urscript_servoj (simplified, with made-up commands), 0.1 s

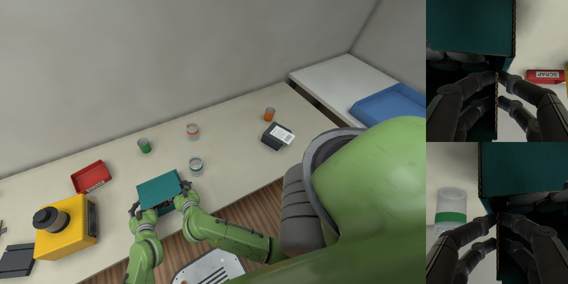R joints -44 -26 4 114 117 67 134, 429 -64 112, 82 -3 -58, 6 100 4, 0, tips 19 -5 146, 18 8 146, -18 7 146, -18 -6 146. L joints -33 -37 15 110 129 52 126, 433 96 111, 82 -2 -58, 0 100 -4, 0, tips 19 6 146, 18 -7 146, -18 -7 146, -18 6 146. Torso joints 756. Base. Camera 94 -35 854, 52 -28 -81, -48 -88 0
right: servoj([-0.7753, -0.4568, 0.0657, 1.9968, 2.0389, 1.1714, 2.3386])
right: rq_move(255)
right: set_thumb([0.019, -0.005, 0.146])
right: set_index([0.018, 0.008, 0.146])
right: set_middle([-0.018, 0.007, 0.146])
right: set_ring([-0.018, -0.006, 0.146])
left: servoj([-0.5734, -0.6399, 0.2664, 1.9255, 2.2580, 0.9120, 2.2052])
left: rq_move(255)
left: set_thumb([0.019, 0.006, 0.146])
left: set_index([0.018, -0.007, 0.146])
left: set_middle([-0.018, -0.007, 0.146])
left: set_ring([-0.018, 0.006, 0.146])
set_torso([0.756])
set_base([0.000, 0.000, 0.0000])

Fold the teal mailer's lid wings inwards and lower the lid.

right: servoj([-0.7874, -0.4584, 0.0523, 1.9850, 2.0097, 1.1385, 2.3914])
right: rq_move(254)
right: set_thumb([0.019, 0.012, 0.137])
right: set_index([0.018, -0.017, 0.133])
right: set_middle([-0.018, -0.016, 0.133])
right: set_ring([-0.018, 0.014, 0.135])
left: servoj([-0.5885, -0.6366, 0.2488, 1.9189, 2.2140, 0.8847, 2.2725])
left: set_thumb([0.019, -0.011, 0.137])
left: set_index([0.018, 0.015, 0.134])
left: set_middle([-0.018, 0.015, 0.133])
left: set_ring([-0.018, -0.014, 0.135])
set_base([0.000, 0.000, 0.0002])
